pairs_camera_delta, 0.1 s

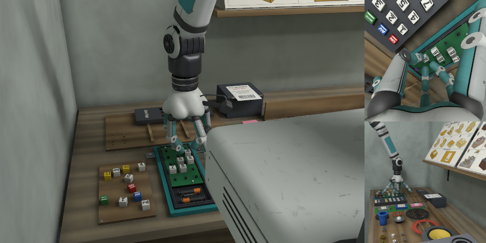R 10 56 809, 2 90 44, -98 10 -14, 21, tips 0 -18 147, 112 -36 130, 11 15 147, -11 15 146, -113 -37 129. Base. Camera 1289, 0 -89 -46

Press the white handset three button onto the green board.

position x=+0 y=+0 z=+0 grip=+1 thumb thumb_x=+0 thumb_y=+0 thumb_z=+0 index index_x=+1 index_y=+0 index_z=-1 middle middle_x=+0 middle_y=+0 middle_z=+0 ring ring_x=+0 ring_y=+0 ring_z=+0 little little_x=+0 little_y=+0 little_z=+0 | base forward=+0 left=+0 turn_left=+0.0
